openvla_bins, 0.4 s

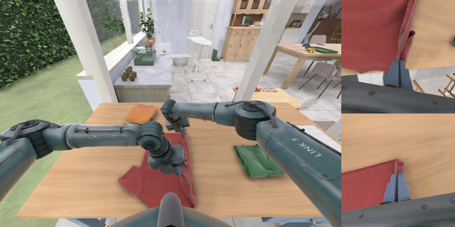R 66 99 682, 34 58 74, 94 -23 -25, 2. L 24 210 453, 37 73 58, 93 -25 -27, 2. Base. Head 0 39. Camera 1385, 0 -78 -63

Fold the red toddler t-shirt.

117 132 132 129 137 118 1 100 141 140 130 135 117 3 128 128 128 128 128
